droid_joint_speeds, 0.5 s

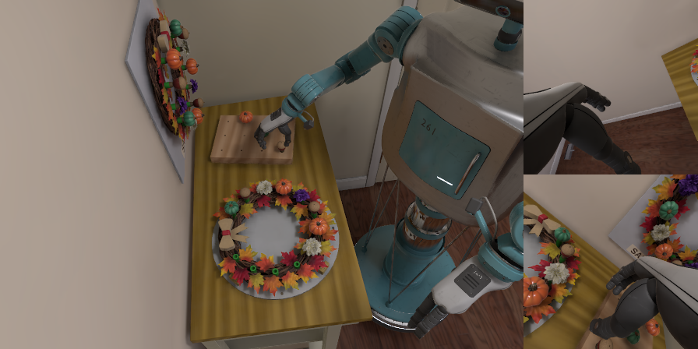R joints -15 39 11 136 14 -91 51, 340 -397 171, 0 1 -100, 82 -58 -1, 56, tips 15 12 124, 21 82 126, 4 83 125. L joints 120 67 -109 134 66 -73 72, 421 250 357, 0 0 -100, -100 0 0, 96, tips 15 12 123, 21 -106 124, 4 -106 125. Torso joints 405. Base. Camera 743 291 1046, -27 -55 -79, -83 55 -10

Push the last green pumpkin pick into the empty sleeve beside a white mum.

[-0.39, -0.06, 0.57, -0.43, 0.15, 0.48, -0.09, 0.42, 0.000, 0.000, 0.000, 0.000, 0.000, 0.000, 0.000, 0.000, 0.000, 0.00, 0.00, 0.00, 0.00, 0.00, 0.00, 0.00, 0.00, 0.000, 0.000, 0.000, 0.000, 0.000, 0.000, 0.000, 0.000, 0.000, -0.001, 0.000, 0.000, 0.000]
